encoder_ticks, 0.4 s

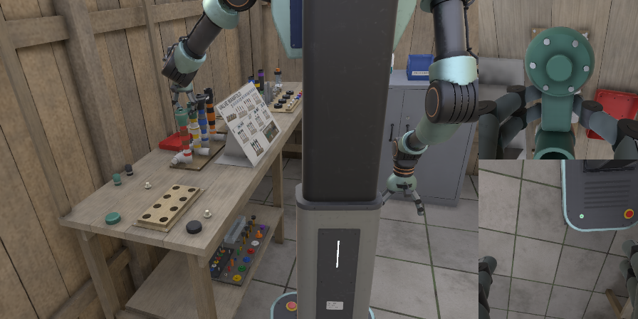R joints -40 0 92 0 -52 -90, 117 -238 749, 0 0 -100, 0 100 0, 126, tips 0 -75 146, 12 74 147, -12 74 147. L joints 20 42 69 40 -94 -119, 475 544 1016, -1 -1 -100, 26 96 -1, 23, tips 0 19 145, 12 -21 145, -12 -21 146. Torso joints 918. Base. Camera -893 129 1451, 89 13 -43, 11 -99 -8
1595,2046,3092,2047,1457,1021,126,0,-75,146,12,74,147,-12,74,147,2271,2528,2828,2501,979,688,23,0,19,145,12,-21,145,-12,-21,146,918,0,0,2048

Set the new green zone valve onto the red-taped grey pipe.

1594,2046,3096,2048,1455,1021,126,0,-75,146,12,74,147,-12,74,147,2265,2534,2842,2510,966,697,8,0,-15,125,12,5,135,-12,8,133,917,0,0,2048
